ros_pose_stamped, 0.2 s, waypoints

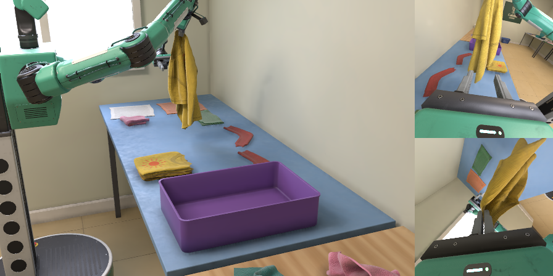R 682 -23 525, 9 71 -70, -55 -55 -63, 3. L 677 239 325, 0 -97 -25, -100 0 0, 50. Base. Camera 166 -1900 740, 30 89 -34, 95 -32 -2
right_pose: {position: {x: 0.6825, y: -0.0226, z: 0.5253}, orientation: {x: -0.876, y: 0.284, z: 0.074, w: 0.383}}
right_gripper: {position: 0.0033}
left_pose: {position: {x: 0.6770, y: 0.2394, z: 0.3251}, orientation: {x: 0.560, y: -0.560, z: 0.433, w: 0.431}}
left_gripper: {position: 0.0497}
base: {forward: 0.0000, left: 0.0000, turn_left: 0.000}

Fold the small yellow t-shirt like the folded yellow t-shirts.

right_pose: {position: {x: 0.6821, y: -0.0186, z: 0.5229}, orientation: {x: -0.933, y: 0.098, z: -0.029, w: 0.345}}
right_gripper: {position: 0.0019}
left_pose: {position: {x: 0.6761, y: 0.2321, z: 0.3240}, orientation: {x: 0.554, y: -0.553, z: 0.440, w: 0.440}}
base: {forward: 0.0001, left: 0.0000, turn_left: 0.000}
